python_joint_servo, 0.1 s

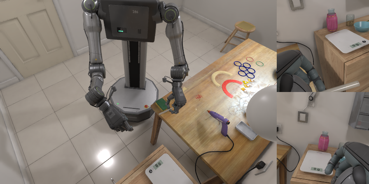R joints 48 -4 73 39 -72 -5, 764 89 221, -7 52 -85, 81 52 25, 30, tips 19 23 128, 19 88 130, 8 52 89, -12 48 79, -25 47 71. L joints 14 20 125 10 -95 58, 606 316 153, 26 -35 -90, -80 -60 0, 0, tips 20 -43 128, 22 -65 130, 8 -54 75, -12 -51 67, -26 -50 61. Torso joints 745. Camera 1171 182 1052, -61 -7 -79, -12 99 0
right.servo_j([0.845, -0.078, 1.274, 0.685, -1.265, -0.092])
right.gripper.move(0.030)
right.move_thumb(0.019, 0.023, 0.128)
right.move_index(0.019, 0.088, 0.130)
right.move_middle(0.008, 0.052, 0.089)
right.move_ring(-0.012, 0.048, 0.079)
right.move_little(-0.025, 0.047, 0.071)
left.servo_j([0.237, 0.356, 2.189, 0.181, -1.652, 1.012])
left.gripper.move(0.000)
left.move_thumb(0.020, -0.043, 0.128)
left.move_index(0.022, -0.065, 0.130)
left.move_middle(0.008, -0.054, 0.075)
left.move_ring(-0.012, -0.051, 0.067)
left.move_little(-0.026, -0.050, 0.061)
torso.move(0.745)

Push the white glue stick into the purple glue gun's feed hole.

right.move_index(0.019, 0.089, 0.129)
right.move_little(-0.026, 0.047, 0.071)
left.servo_j([0.342, 0.204, 2.094, 0.062, -1.661, 0.922])
left.move_thumb(0.021, -0.051, 0.124)
left.move_index(0.023, -0.057, 0.126)
left.move_middle(0.008, -0.053, 0.075)
left.move_little(-0.026, -0.049, 0.061)
